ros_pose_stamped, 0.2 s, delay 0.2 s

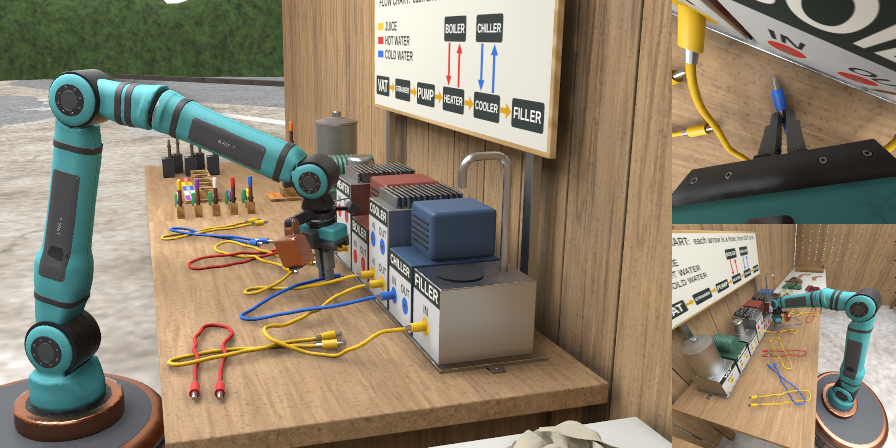R 627 -334 23, 11 6 -99, 49 -87 0, 8. Base. Camera 144 -1854 536, 31 92 -24, 95 -32 -1
pose: {position: {x: 0.6272, y: -0.3341, z: 0.0230}, orientation: {x: -0.966, y: -0.250, z: -0.059, w: 0.014}}
gripper: {position: 0.0083}
base: {forward: 0.0000, left: 0.0000, turn_left: 0.000}

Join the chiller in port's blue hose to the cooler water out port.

pose: {position: {x: 0.6090, y: -0.3573, z: 0.0749}, orientation: {x: -0.975, y: -0.210, z: -0.069, w: 0.013}}
gripper: {position: 0.0003}
base: {forward: 0.0001, left: 0.0000, turn_left: 0.000}
